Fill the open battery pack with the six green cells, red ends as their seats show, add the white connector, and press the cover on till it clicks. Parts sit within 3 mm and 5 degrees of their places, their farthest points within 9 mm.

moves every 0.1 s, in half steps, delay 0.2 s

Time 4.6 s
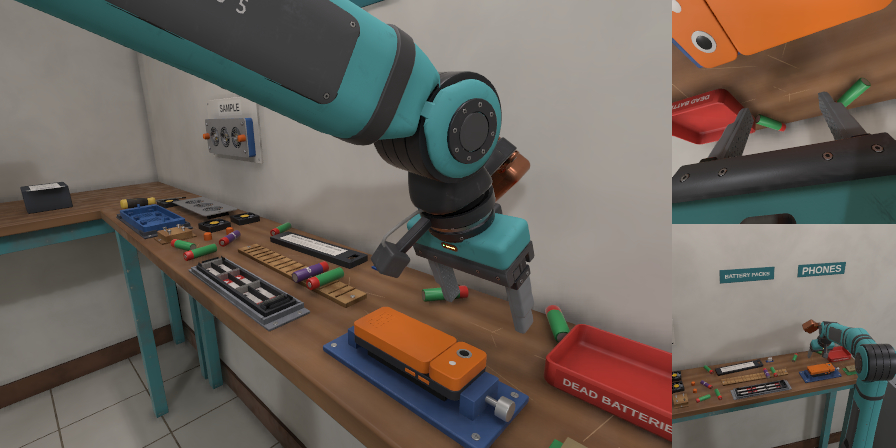C516 R543558350535589527438501578059

R583494513499442476477
R596498515501432471500
R597502514503432470500
R580504511505442474500
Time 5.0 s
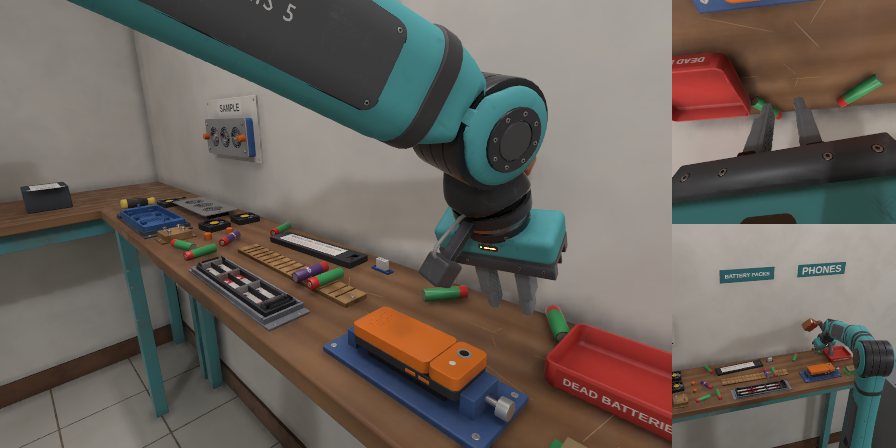C516 R555557352536586536419509559026

R561504508504456481500
R534502505504474488500
hold
hold
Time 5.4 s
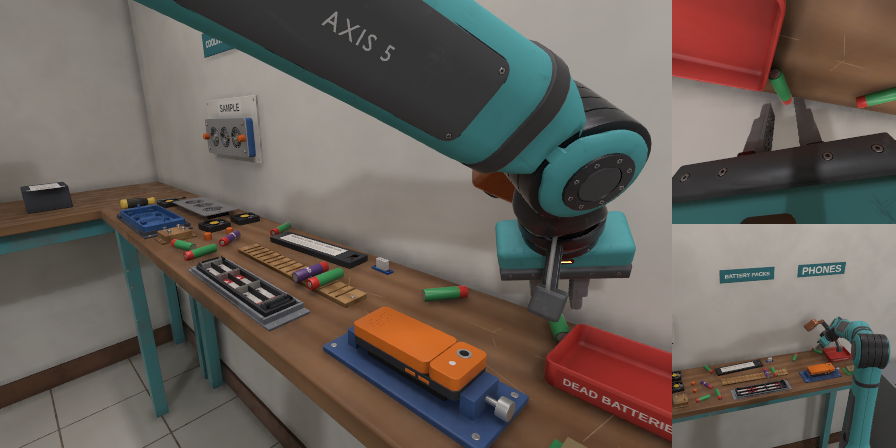C516 R566558354534581548408518535026

R498498500500498500500
hold
hold
hold
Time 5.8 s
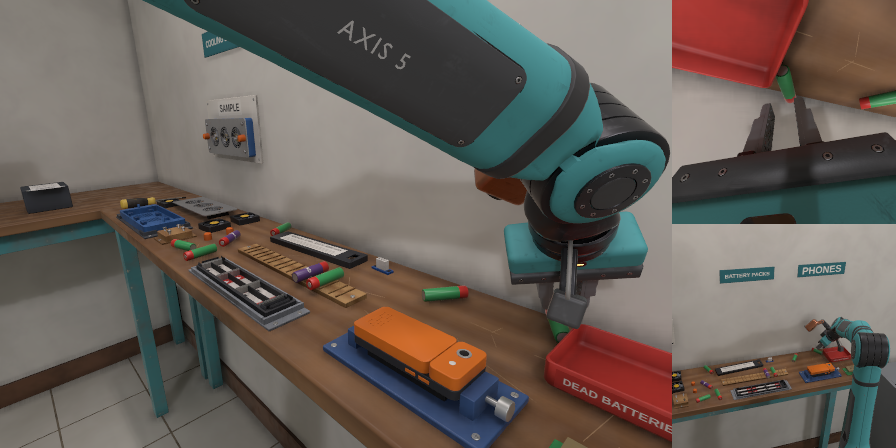C516 R567559354534580549407519533026

R499516506
R499534510
R500546514500498500500
R503540512
R501526508
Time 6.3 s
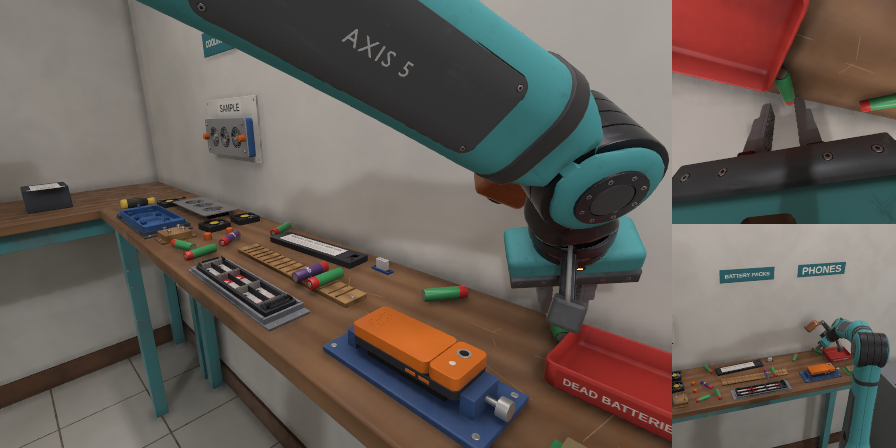C516 R567562355533580549407519532026

hold
hold
hold
R500498500
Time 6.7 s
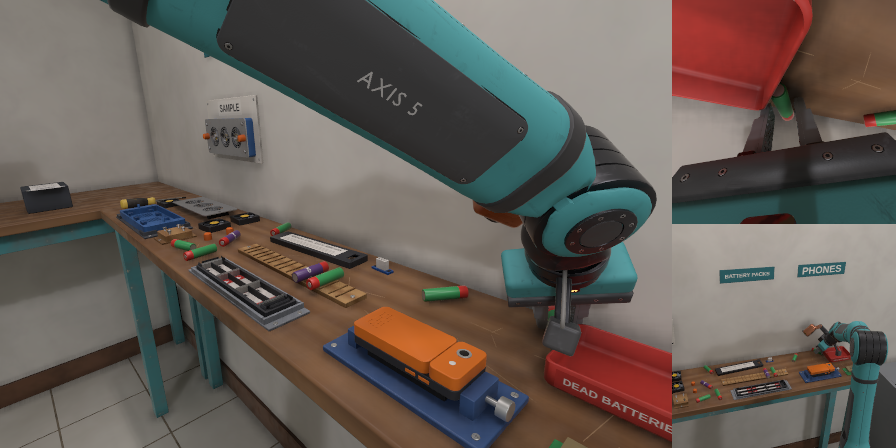C516 R567567356533580549407519532026

hold
R500498500500500500475
hold
hold
hold
